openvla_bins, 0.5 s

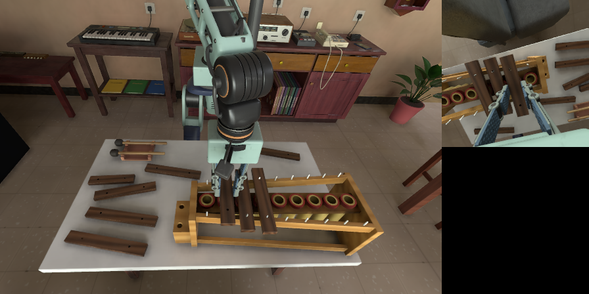R 14 97 501, -6 70 71, -100 -2 -6, 31. Base. Camera 1376, 5 -71 -71

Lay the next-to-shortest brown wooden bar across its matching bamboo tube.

127 137 137 128 128 128 41 128 128 128
